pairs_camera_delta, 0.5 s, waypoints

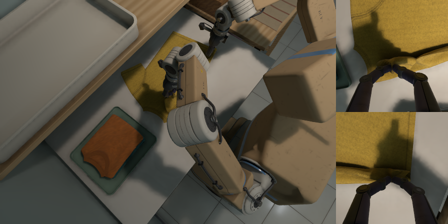R 197 -279 934, -6 29 95, 53 -80 28, 0, tips 0 -9 144, 0 7 144. L 17 -82 834, -3 30 95, 77 -60 22, 0, tips 0 8 143, 0 -7 144. Base. Camera 826, -6 -35 -93

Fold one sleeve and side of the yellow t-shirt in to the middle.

R: position x=-5 y=+0 z=+7 rotation rx=+0.1 ry=+0.4 rz=-0.2 grip=+1 thumb thumb_x=+0 thumb_y=+12 thumb_z=-6 index index_x=+0 index_y=-18 index_z=-9 | L: position x=-11 y=+7 z=+26 rotation rx=+0.0 ry=+2.5 rz=+6.9 thumb thumb_x=+0 thumb_y=-27 thumb_z=-18 index index_x=+0 index_y=+39 index_z=-30 | base forward=+0 left=+0 turn_left=+0.0
